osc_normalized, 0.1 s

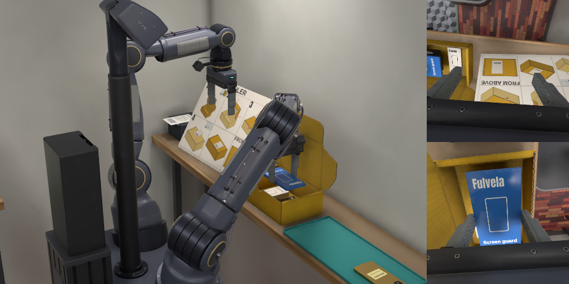R 498 62 114, -1 0 -100, -100 2 1, 69. L 426 304 277, 0 0 -100, 0 100 0, 110. Base. Camera -553 -1352 939, 46 80 -38, 87 -50 -1

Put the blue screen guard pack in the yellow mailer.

[0.008, 0.056, -0.002, 0.000, 0.000, 0.000, -0.12, 0.000, 0.000, 0.000, 0.000, 0.000, 0.000, -1.00, 0.000, 0.000, 0.000]
